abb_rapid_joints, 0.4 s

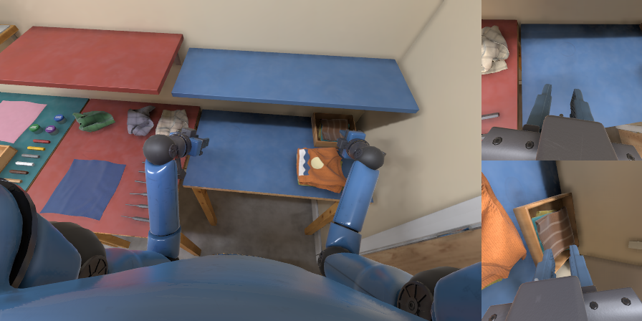R joints 18 8 103 16 -59 -109, 640 -342 938, 82 -2 -57, 57 -1 82, 25. L joints 3 -2 137 13 -92 -13, 504 191 1016, 68 -18 -71, -26 -97 0, 31. Torso joints 674. Base. Camera 98 7 1585, 51 6 -86, 11 -99 0
T_ROB_R: MoveAbsJ [18.1,8.1,103.4,16.3,-58.6,-108.8], vmax, fine, tool0;
T_ROB_R: g_MoveTo 24.6;
T_ROB_L: MoveAbsJ [3.4,-2.1,137.5,12.8,-92.1,-12.5], vmax, fine, tool0;
T_ROB_L: g_MoveTo 30.9;
Set_torso [674.2];
Set_base [0.0,0.0,0.0];

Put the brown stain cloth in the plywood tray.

T_ROB_R: MoveAbsJ [12.8,0.1,117.7,11.0,-62.0,-101.8], vmax, fine, tool0;
T_ROB_R: g_MoveTo 29.6;
Set_base [-0.1,0.0,0.0];
